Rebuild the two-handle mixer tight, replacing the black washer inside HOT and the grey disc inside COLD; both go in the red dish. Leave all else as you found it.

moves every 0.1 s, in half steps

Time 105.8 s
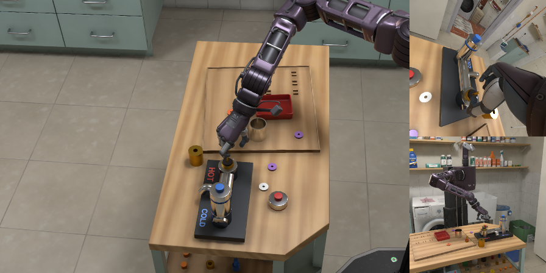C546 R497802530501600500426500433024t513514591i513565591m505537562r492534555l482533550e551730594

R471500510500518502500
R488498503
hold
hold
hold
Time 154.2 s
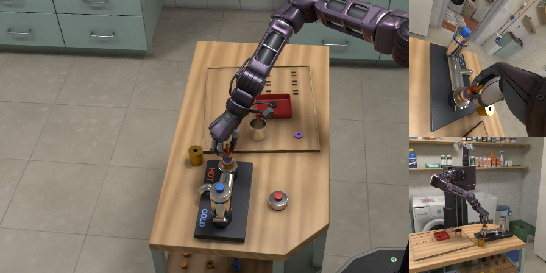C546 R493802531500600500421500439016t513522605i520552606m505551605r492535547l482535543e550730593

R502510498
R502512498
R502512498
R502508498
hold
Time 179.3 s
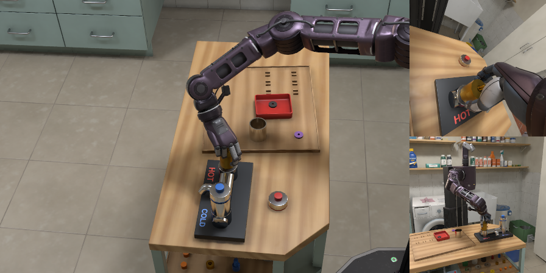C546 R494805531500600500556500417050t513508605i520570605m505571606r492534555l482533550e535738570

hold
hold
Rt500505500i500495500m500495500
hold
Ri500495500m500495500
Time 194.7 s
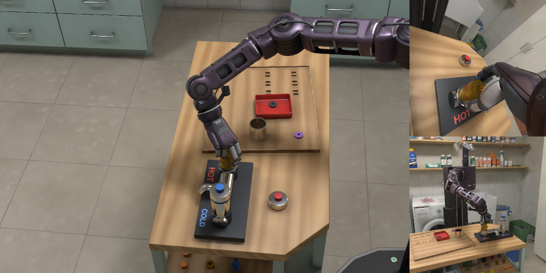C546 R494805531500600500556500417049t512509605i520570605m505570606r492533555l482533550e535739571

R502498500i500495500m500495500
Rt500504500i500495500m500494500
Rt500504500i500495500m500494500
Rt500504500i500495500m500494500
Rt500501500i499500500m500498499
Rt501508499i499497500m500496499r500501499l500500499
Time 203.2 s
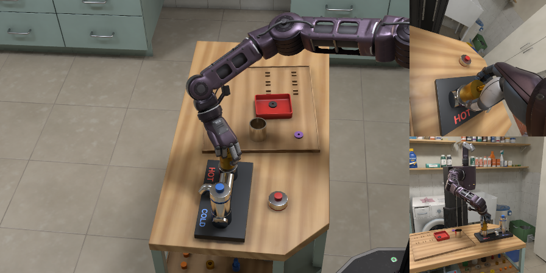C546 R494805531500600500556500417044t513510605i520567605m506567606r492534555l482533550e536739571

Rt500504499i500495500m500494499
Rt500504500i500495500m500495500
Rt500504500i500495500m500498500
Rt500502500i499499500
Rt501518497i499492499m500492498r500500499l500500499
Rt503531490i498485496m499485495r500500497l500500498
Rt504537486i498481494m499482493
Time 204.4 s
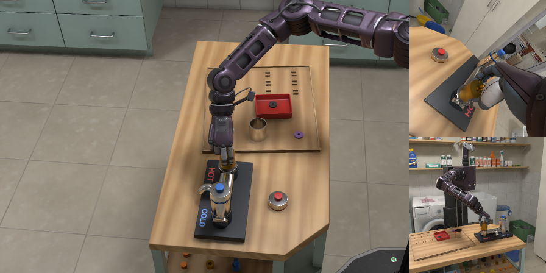C546 R494805531500600501494501400033t510516604i521561605m506562605r492534551l483534546e543734585

R504500499498580502500t508537485m499480492r500500498l500500498
R504500499500560502500e512466519
R502500498500554500500
R504500498500554500500r500501498l500501499e498472500
R506500497500554498500e505492507
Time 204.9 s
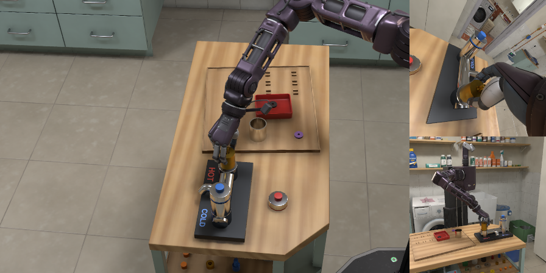C546 R494805531500600500437500422033t511516604i520562605m506562605r492534548l482534544e546726590

R506500497500554500500
R504498499500556500500
R504498499502558500500
R502498498502556500500t509537485r499501499l500501499e504530501
R502498498500554502500
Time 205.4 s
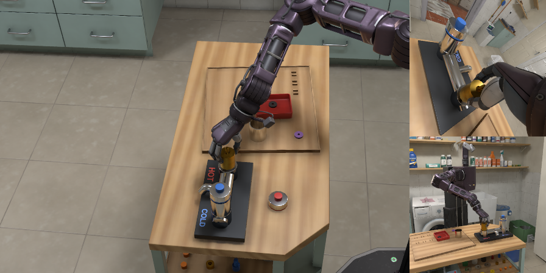C546 R493805531501600500409501459033t512516604i520562605m506562605r492535547l482535543e548731591

R502498500500552502500
R504498498500550502500
R503498496502550500500
R503498496502552500500e481506476
R501498496500552500500
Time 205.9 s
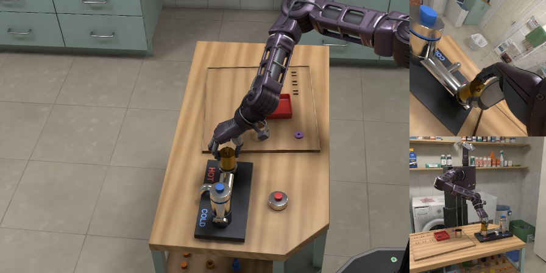C546 R493805531500600500400500501033t513516605i520562605m506562605r491536547l482535543e545734588

R501498496500552500500
R502498498502552500500
R502498498502552500500e475500463
R502498498502546500500
R502498498502534500500e483492474
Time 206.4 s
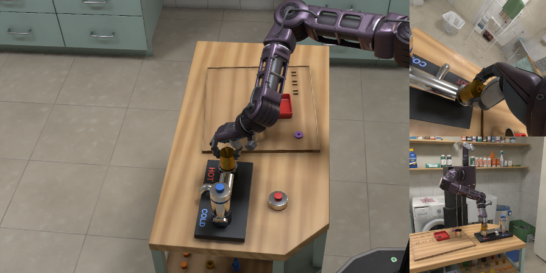C546 R493805531500600500408500540033t509516604i521561605m506562605r491536547l482535543e540735580

R502498500500522500500
R502498500500516500500t512538485m498479492r500501500
R502498500500512500500e495496493
R502498500502508500500
R502498500502508500500t513538484
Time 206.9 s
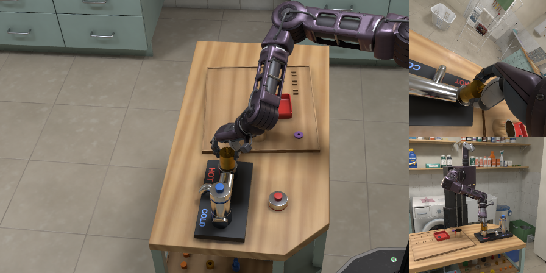C546 R493805531500600500413500549033t508516604i521561605m505562605r491536547l482535543e538734577

R502498500500508500500
R502498500500508500500e495496491
R502498500500508500500t514538484e495490493
R502498498500510500500e492490487
R502498498500510500500e495490493
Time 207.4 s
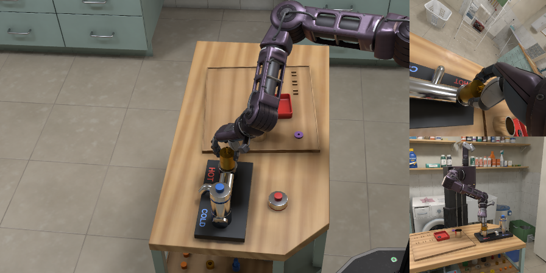C546 R493805531500600500415500553033t510516604i521561605m505562605r491536547l482535543e537733575

R502498500500508500500e495488493
R502498500500508500500t514539483m499480492e495492491
R502498498500510500500e495492491
R502498498500510500500e495492491
R502498498500510500500e495494491
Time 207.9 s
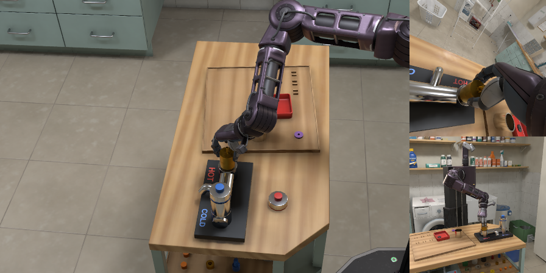C546 R493805531500600499419500558032t515516604i521560605m505562605r491536547l482535543e536731573

R502498500502508500500e495490491
R504498501502508500500t506536485e495494489
R504498501500508500500e497492494
R504498501500512500500e495492489
R504498501500518500500t505536485e492484483
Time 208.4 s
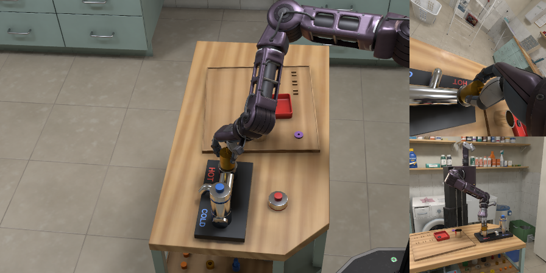C546 R493805531500600500423500563032t517516604i521560605m505562605r491536547l482535543e535729571

R504498501500518500500
R504498501500516500500e492488485
R506498503500512500500t506537485
R506498503502510500500
R504498499500498500500
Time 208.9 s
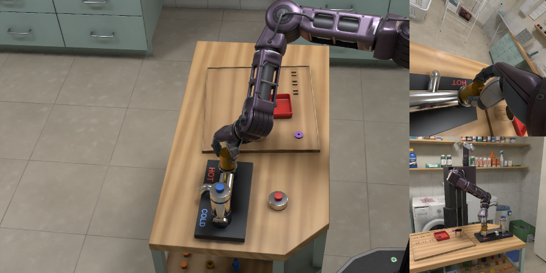C546 R493805530500600500428500570032t514516604i521559605m505563605r491536547l482535543e533726568

hold
hold
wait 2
Rt504525493i498488497m500486496
Rt501506499i499497499m500496499
Rt500499500i500502500m500501500
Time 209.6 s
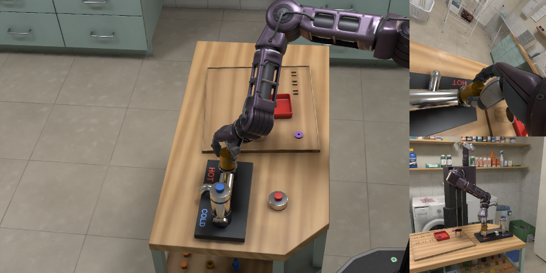C546 R493805530500600499426500568034t514515605i521560605m505563605r491536547l482535543e533726568

Rt500497500i500504500m500504500
Rt500493499i500506500m500506500r500500501l500500501
Rt499489500i499512500m500512500r500498503l500498502
Rt499493500i499508500m500507500r500499502l501497503
Rt499498500i499504500m500501500r500498505l500499503
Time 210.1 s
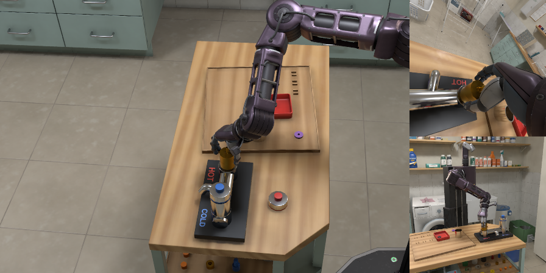C546 R493805531500600499427500568054t513505604i520571605m505574606r491535549l482533545e533726568

R502498500500486500500t499502500r500499503l500500502
R502498502500442500500l500500501
R504500501500400500500r500500502l501500501
R508498503500378500500t500501500l501500501
R508498503500386502500
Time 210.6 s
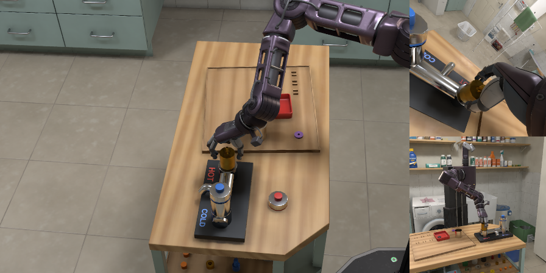C546 R493805531501600500400501510051t513507604i520571605m505571606r491534553l482533547e539726580

R504496501498428502500r500500502l500500501
R502498498498470502500l500500501
Rl500500501
Rr500500501l500500501
Rt500503500i500498500m500497500l501499502
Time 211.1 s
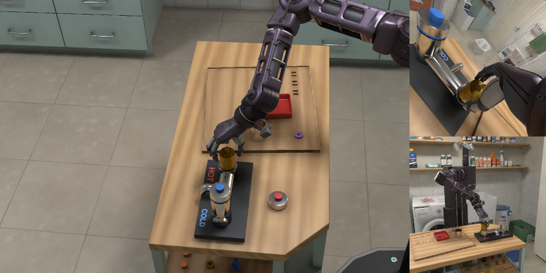C546 R493805531500600499401500488050t513508604i520571605m505571606r491534555l482533549e543725586

Rt500505500i500495500m500495500
R500498498t500505500m500495500
Rt500505500i500495500m500495500e500506502
Rt500504500i500495500m500494500
Rt500504500i500495500m500494500
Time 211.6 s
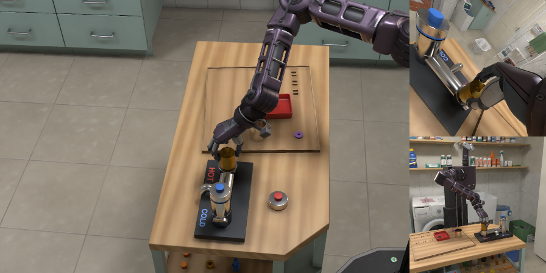C546 R493805531500600499401500488037t513513604i520564605m505563606r492534556l482532550e543726586

Rt500499500i500495500m500499500
Rt501512498i500495499m500494498r500500499l500500499
Rt502531491i499486496m500485494r500500498l500500498
Rt505546480i498478493m499477490
Rt505546478i497477493m499477490r500500497l501500498
R502498498500504500500t506546477i497475492m499476490l501500498
R502498498500512500500m500476489r500500498
R502498498500516500500i497474491r500500498l500500498
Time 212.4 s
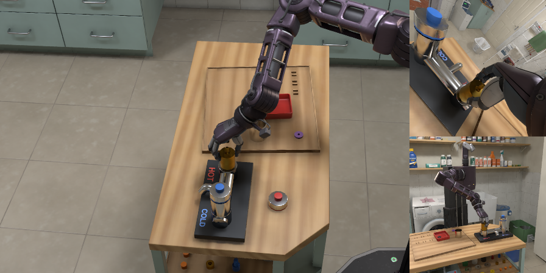C546 R493805531500600499400500492033t512516604i521562605m506562605r492534552l483533547e543726586

R502498498500518500500t506546476m498475489r500500498l500500498
R503498496500518500500
R504498498500518500500t508547476i497476492r500500498l500501498
R502498500500518500500
R502498502500518500500
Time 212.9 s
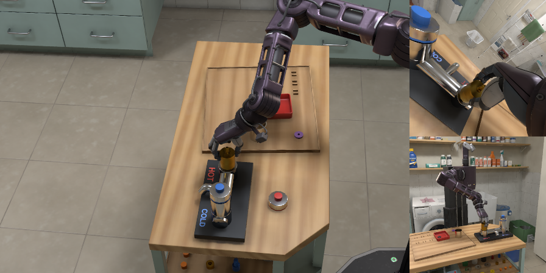C546 R493805531500600499400500506032t507517604i521561605m504562605r492533550l482533544e542727583

R502498502502518500500t513546476r500501498l500501499
R502498500502518500500
R502498500500520500500t515546475i495476491
R502498502500520500500
R502498502500516500500
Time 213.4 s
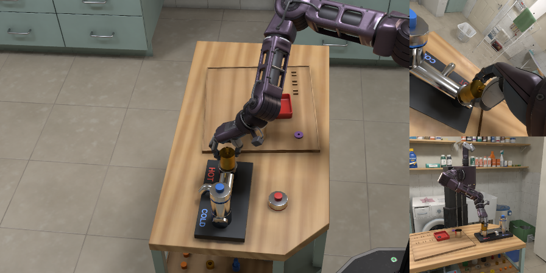C546 R493805531500600499402500521031t504517604i522560605m505562605r492534548l482534543e540728581

R502498502502512500500t519546475m500474488r500501499l500501499
R502498502500510500500
R502498502500510500500
R504498498500508500500t519547474i495476491m494474488r499501500
R503498496502508500500
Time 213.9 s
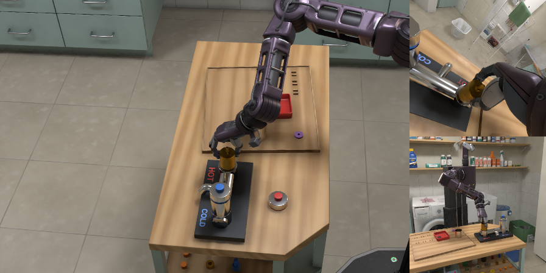C546 R493805531500600499404500527032t505517604i521560605m508562605r492535547l482535542e539728580

R504498498500512500500
R502498498500516500500t520546474i496473490m506482492
R502498498500516500500
R502498498500496500500
Ri495472489m503480491
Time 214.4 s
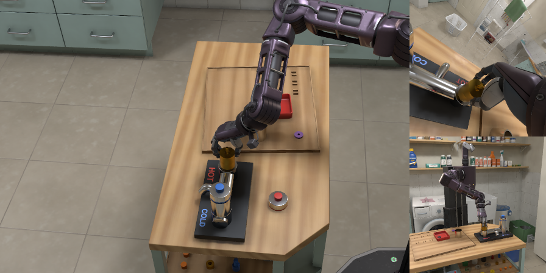C546 R494805532500600500405500532030t507518604i522562605m502559604r491536547l482535542e539729579

hold
Ri492470488
hold
R499500494500500500500
R499500496
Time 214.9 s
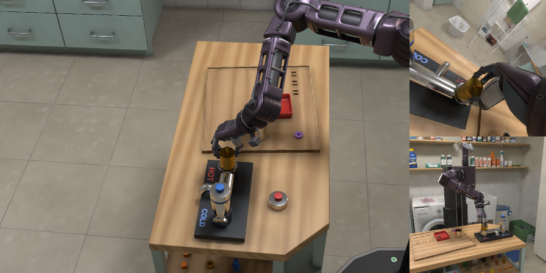C546 R494805533500600500405500530029t510517604i527561605m504558604r491536547l482535542e540729580

hold
hold
R500500498500500500500
hold
hold
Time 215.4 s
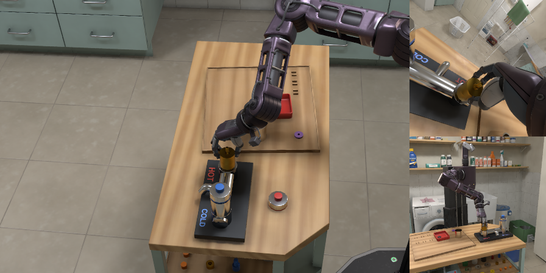C546 R494805533500600500404500529029t511517604i527561605m504558604r491536547l482535542e540729581

hold
R500500498500500500500
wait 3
Rt515545475m500482492
Rt509524493i493485496m500491497
Rt500499500i500501500m500501500
Rt500498500i501502500m500502500
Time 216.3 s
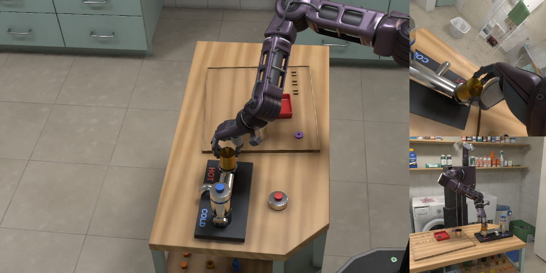C546 R494805533500600500404500528031t511516604i527562605m504558605r491536547l482535542e540729581

Rt500496500i501504500m500504500
Rt502490499i499511499m500512500r500500501l500499502
Rt503478499i497520500m500523501r501497503
Rt502483500i497515500m501518501r500498505l501498505
Rt501491500i495508500m501511500r500499503l501499503
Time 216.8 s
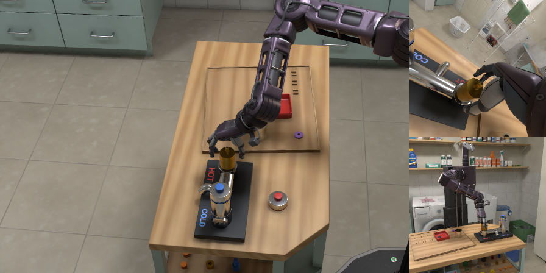C546 R493805533500600500404500529069t513497604i526580605m504578606r492534550l482534545e540729581

Rt500500501i495501500r500500502
Rt500502500i496500500r500500502l500500501
R503484496500502500500t500502500l500500501
R503462490
R503442492500498500500i499500500r500500502l500500501
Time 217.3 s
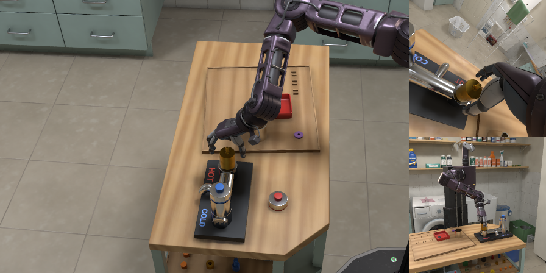C546 R494803532500600500405500530070t513498604i521581605m505581605r491534553l482533547e540728581

R504432499500490500500l500500501
R512444519500482500500r500500502l500500501
R523464537500476500500l500500501
R536486558500472500500l500500501
R546500573500466500500
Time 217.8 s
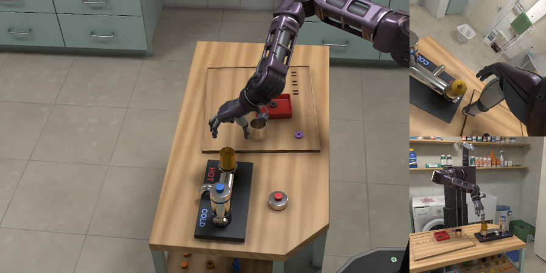C546 R497792538500600500401500515070t513498604i520581605m505581605r492534555l482533549e549724593

R551516580500462500500
R549528581500460500500l501500501
R546542579500458500500
R544554575500458500500
R541560569500460500500
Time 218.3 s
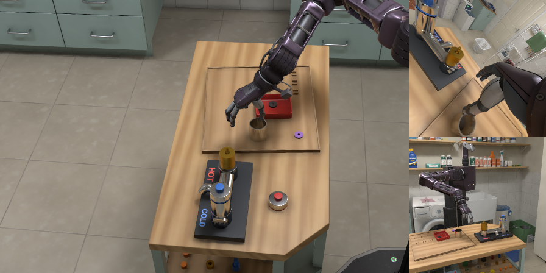C546 R509800558500600499402500480070t513498604i520581605m505581605r492534555l482533550e573730610

R539558566500462500500
R533548554502468500500
R523534539502476500500
R513520521500486500500
R505508509
